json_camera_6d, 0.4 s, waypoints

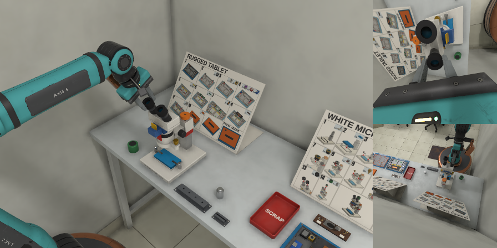R -132 -74 1123, 33 51 80, -62 75 -23, 36. Base. Camera 934, -3 -78 -62
{"arm": {"position": [-0.132, -0.074, 1.123], "rotation": [0.717, 0.416, -0.560, -0.617, 0.753, -0.231], "gripper": 0.036}, "base": [0.000, 0.000, 0.000]}

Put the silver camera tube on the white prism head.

{"arm": {"position": [-0.132, -0.074, 1.123], "rotation": [0.717, 0.416, -0.559, -0.617, 0.753, -0.230], "gripper": 0.047}, "base": [0.000, 0.000, 0.000]}
